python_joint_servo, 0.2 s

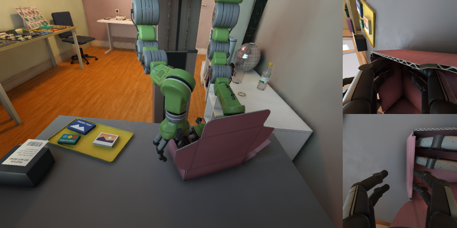R joints -4 12 66 26 47 -130 -46, 589 -160 92, 0 0 -100, -13 99 0, 55, tips 18 -33 147, 18 38 148, -18 38 148, -18 -33 147. L joints -14 1 48 42 78 -96 -53, 523 -107 30, 0 -77 -64, 2 64 -77, 23, tips 18 20 147, 18 -20 147, -18 -21 147, -18 18 146. Torso joints 627. Base. Camera 987 -276 541, -79 21 -57, 21 98 6
right.servo_j([-0.072, 0.202, 1.153, 0.447, 0.817, -2.264, -0.809])
right.gripper.move(0.055)
right.move_thumb(0.018, -0.033, 0.147)
right.move_index(0.018, 0.038, 0.148)
right.move_middle(-0.018, 0.038, 0.148)
right.move_ring(-0.018, -0.033, 0.147)
left.servo_j([-0.247, 0.015, 0.837, 0.734, 1.367, -1.670, -0.918])
left.gripper.move(0.023)
left.move_thumb(0.018, 0.020, 0.147)
left.move_index(0.018, -0.020, 0.147)
left.move_middle(-0.018, -0.021, 0.147)
left.move_ring(-0.018, 0.018, 0.146)
torso.move(0.627)
base.move(0.000, 0.000, 0.000)

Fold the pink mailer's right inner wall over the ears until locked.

right.servo_j([-0.070, 0.209, 1.135, 0.448, 0.809, -2.250, -0.821])
right.gripper.move(0.051)
right.move_thumb(0.018, -0.034, 0.147)
right.move_index(0.018, 0.034, 0.147)
right.move_middle(-0.018, 0.034, 0.147)
right.move_ring(-0.018, -0.034, 0.147)
left.servo_j([-0.250, 0.041, 0.806, 0.704, 1.370, -1.662, -0.928])
left.move_index(0.018, -0.019, 0.146)
left.move_middle(-0.018, -0.045, 0.150)
left.move_ring(-0.018, 0.053, 0.147)
